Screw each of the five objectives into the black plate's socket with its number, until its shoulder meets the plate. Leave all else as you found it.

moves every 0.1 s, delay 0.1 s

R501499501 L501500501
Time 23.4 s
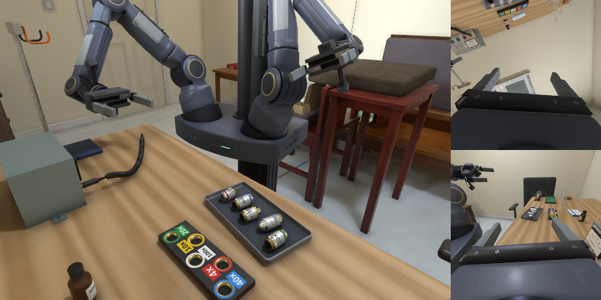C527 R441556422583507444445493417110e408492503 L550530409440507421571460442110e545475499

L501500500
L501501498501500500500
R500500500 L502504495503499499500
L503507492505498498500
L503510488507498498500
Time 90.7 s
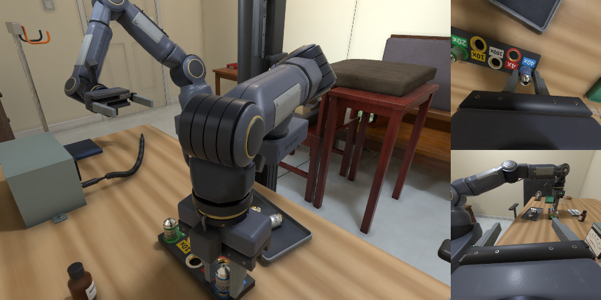C527 R441556421583507444445493417110e408492503 L498586316500600501581500441026e538528384

hold
hold
L501499501499508500496
L501499501499529500500
L501499502500547500500
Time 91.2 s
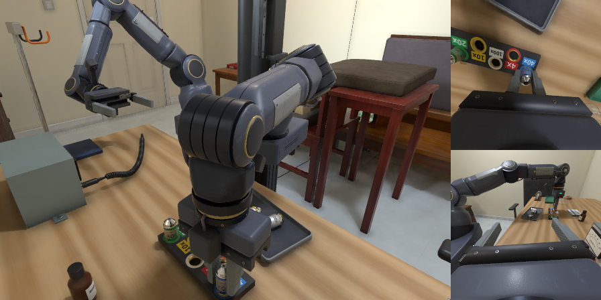C527 R441556421583507444445493417110e408492503 L498586316500600500578500438023e538527384

L501499501500554500500
L501499501500554500500
L501499501500555500500
L501499501499554500500
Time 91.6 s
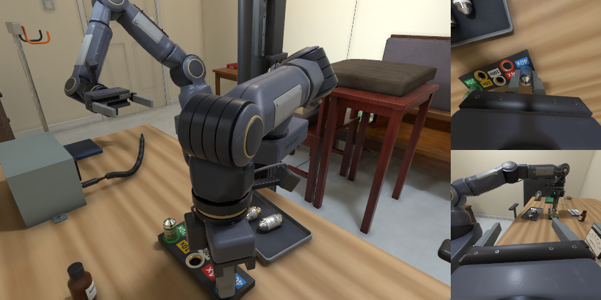C527 R441556421583507444445493417110e408492503 L498586316500600500517500401023e539529383

L501499501499554500500
L501499501500556500500
L501499501500554500500
L501499500499555500500
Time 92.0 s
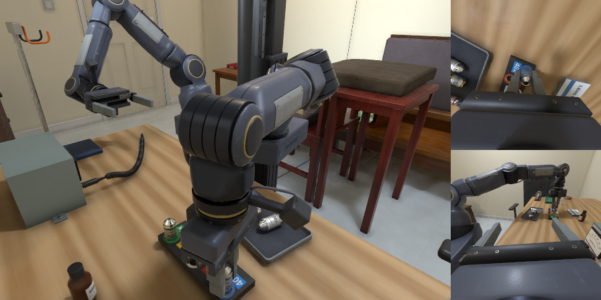C527 R441556421583507444445493417110e408492503 L498587316500600500441500419023e539529383

L501499500499555500500
L501499500499554500500
L501499500499555500500
L500499500500546500510
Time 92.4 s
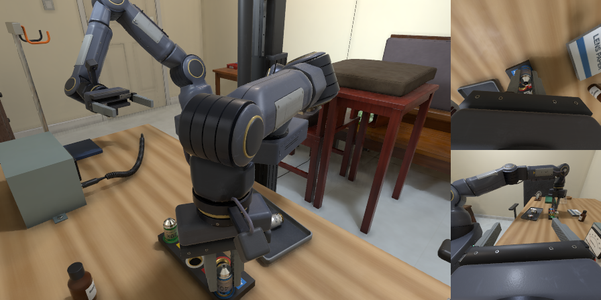C527 R441556421583507444445493417110e408492503 L499587316500600500401500487023e540531383

L500499500500525500507
hold
hold
hold
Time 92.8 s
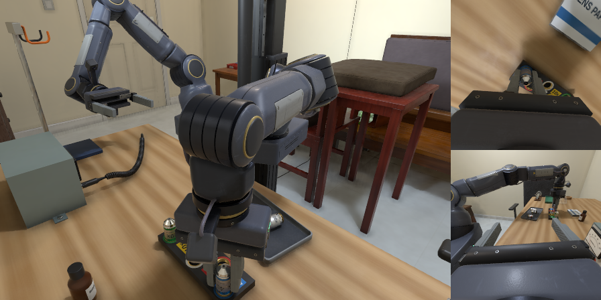C527 R441556421583507444445493417110e408492503 L499586316500600500404500529030e540531382

hold
hold
hold
L501499501500475500500
L501499501500451500500e497495502
